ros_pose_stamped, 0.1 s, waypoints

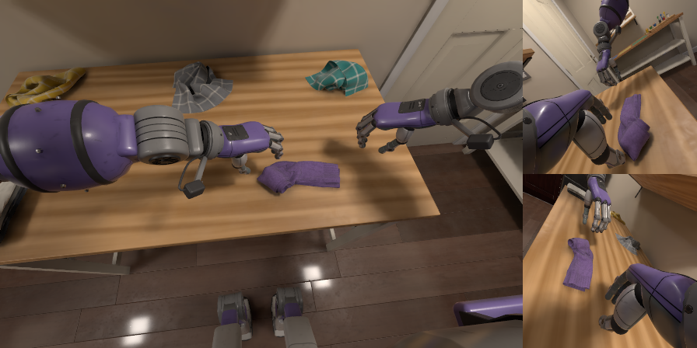R 412 -301 877, -1 0 -100, 54 84 0, 29, tips 15 25 124, 21 69 125, 4 69 125, -12 70 121. L 385 -30 890, 9 -24 -97, -33 91 -26, 60, tips 15 -9 125, 21 -84 125, 4 -84 125, -12 -85 122. Base. Head -6 63. Camera 146 -6 1302, 45 -4 -89, -10 -100 0
right_pose: {position: {x: 0.4117, y: -0.3011, z: 0.8768}, orientation: {x: -0.279, y: -0.960, z: -0.001, w: 0.003}}
right_gripper: {position: 0.0293}
right_thumb: {thumb_x: 0.0154, thumb_y: 0.0248, thumb_z: 0.1240}
right_index: {index_x: 0.0210, index_y: 0.0690, index_z: 0.1254}
right_middle: {middle_x: 0.0039, middle_y: 0.0691, middle_z: 0.1252}
right_ring: {ring_x: -0.0122, ring_y: 0.0695, ring_z: 0.1212}
left_pose: {position: {x: 0.3854, y: -0.0297, z: 0.8899}, orientation: {x: -0.173, y: 0.976, z: -0.127, w: 0.026}}
left_gripper: {position: 0.0602}
left_thumb: {thumb_x: 0.0151, thumb_y: -0.0091, thumb_z: 0.1247}
left_index: {index_x: 0.0205, index_y: -0.0843, index_z: 0.1252}
left_middle: {middle_x: 0.0038, middle_y: -0.0842, middle_z: 0.1251}
left_ring: {ring_x: -0.0123, ring_y: -0.0850, ring_z: 0.1220}
base: {forward: 0.0000, left: 0.0000, turn_left: 0.000}
head: {pan: -0.098, tilt: 1.100}

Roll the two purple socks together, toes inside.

right_pose: {position: {x: 0.4113, y: -0.3017, z: 0.8772}, orientation: {x: -0.286, y: -0.958, z: 0.000, w: 0.004}}
right_gripper: {position: 0.0294}
right_thumb: {thumb_x: 0.0153, thumb_y: 0.0246, thumb_z: 0.1240}
right_middle: {middle_x: 0.0039, middle_y: 0.0697, middle_z: 0.1252}
left_pose: {position: {x: 0.3830, y: -0.0334, z: 0.8859}, orientation: {x: -0.194, y: 0.973, z: -0.125, w: 0.024}}
left_gripper: {position: 0.0601}
left_thumb: {thumb_x: 0.0152, thumb_y: -0.0101, thumb_z: 0.1247}
left_index: {index_x: 0.0205, index_y: -0.0845, index_z: 0.1252}
left_middle: {middle_x: 0.0039, middle_y: -0.0847, middle_z: 0.1251}
left_ring: {ring_x: -0.0123, ring_y: -0.0840, ring_z: 0.1220}
base: {forward: -0.0001, left: 0.0006, turn_left: -0.001}
head: {pan: -0.098, tilt: 1.098}
